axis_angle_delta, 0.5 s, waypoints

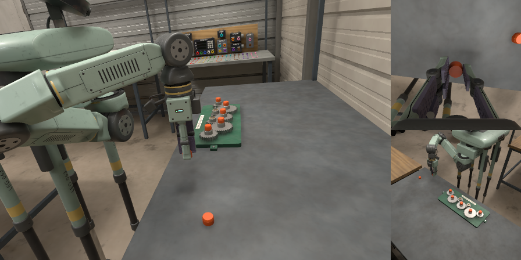R 502 -132 100, 0 -1 -100, 15 -99 1, 23. Base. Camera 639 -640 387, -19 89 -41, 98 16 -11

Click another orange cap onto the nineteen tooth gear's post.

position: 1.8 20.6 -0.1; rotation: 0.99 -0.11 0.05 0.6; gripper: 1.4
